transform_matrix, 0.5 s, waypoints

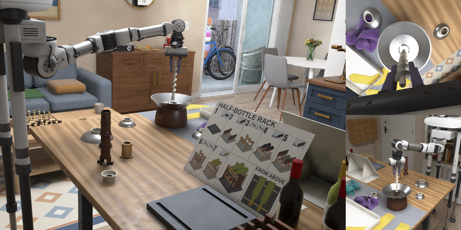R 909 -10 288, -3 -5 -100, -87 49 0, 26. Base. Camera -160 -1459 598, 57 77 -29, 81 -58 7
matrix: -0.484 -0.874 -0.029 0.909 -0.873 0.485 -0.048 -0.010 0.056 0.002 -0.998 0.288; gripper: 0.026
base: 0.000 0.000 0.000

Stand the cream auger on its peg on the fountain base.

matrix: -0.485 -0.874 -0.029 0.906 -0.873 0.486 -0.048 -0.012 0.056 0.002 -0.998 0.282; gripper: 0.013
